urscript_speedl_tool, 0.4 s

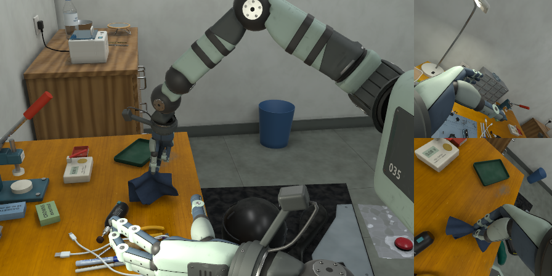R -133 546 944, -17 89 -42, 3 43 90, 2, tips 12 28 106, 20 42 105, 6 43 106, -8 35 51. L -55 295 406, -45 -3 89, 89 -4 45, 81, tips 13 10 103, 18 -89 104, 3 -89 105, -11 -90 102. Camera 628, 0 44 90, 100 0 0

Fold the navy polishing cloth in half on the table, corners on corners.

speedl(in_tool([0.004, 0.001, 0.001, -0.01, 0.03, 0.06]), a=5) # right
rq_move(255) # right
set_thumb([0.000, 0.000, 0.000]) # right
set_index([0.000, 0.000, 0.000]) # right
set_middle([0.000, 0.000, 0.000]) # right
set_ring([0.000, 0.000, 0.000]) # right
speedl(in_tool([0.000, 0.001, 0.001, 0.00, 0.00, 0.00]), a=5) # left
rq_move(0) # left
set_thumb([0.000, 0.000, 0.000]) # left
set_index([0.000, 0.000, 0.000]) # left
set_middle([0.000, 0.000, 0.000]) # left
set_ring([0.000, 0.000, 0.000]) # left
